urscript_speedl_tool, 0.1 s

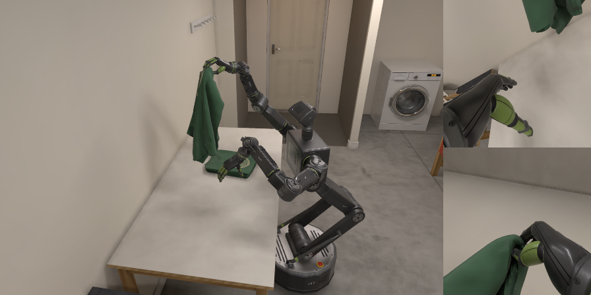R -100 419 1561, -82 39 -43, -35 -92 -17, 3, tips 18 44 121, 15 64 126, 3 60 125, -13 54 122, -27 56 109. L -4 918 1320, 0 100 0, 99 0 11, 96, tips 15 12 123, 21 -106 124, 4 -106 125, -13 -107 122, -28 -104 102. Base. Camera 1201, -3 49 87, 100 6 0

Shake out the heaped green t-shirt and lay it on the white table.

speedl(in_tool([0.003, 0.026, -0.004, -0.03, -0.05, -0.06]), a=5) # right
rq_move(255) # right
set_thumb([0.000, 0.000, 0.000]) # right
set_index([0.000, 0.000, 0.000]) # right
set_middle([0.000, 0.000, 0.000]) # right
set_ring([0.000, 0.000, 0.000]) # right
set_little([0.000, 0.000, 0.000]) # right
speedl(in_tool([0.000, 0.000, 0.000, 0.00, 0.00, 0.00]), a=5) # left
rq_move(0) # left
set_thumb([0.000, 0.000, 0.000]) # left
set_index([0.000, 0.000, 0.000]) # left
set_middle([0.000, 0.000, 0.000]) # left
set_ring([0.000, 0.000, 0.000]) # left
set_little([0.000, 0.000, 0.000]) # left
set_base([0.000, 0.000, 0.00])
